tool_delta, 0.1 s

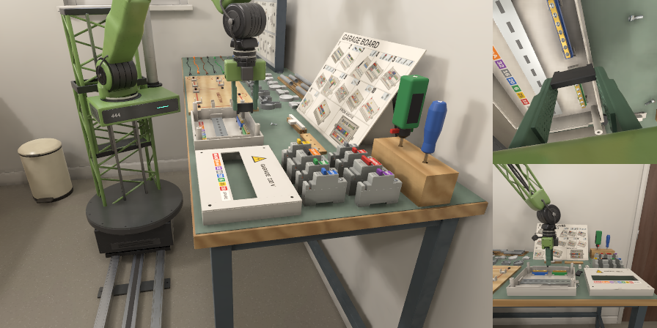R -5 303 978, 0 100 0, 98 0 17, 49. Base. Camera 377, 0 45 90, 100 0 0

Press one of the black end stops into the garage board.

R548464503500501500492 B500500500
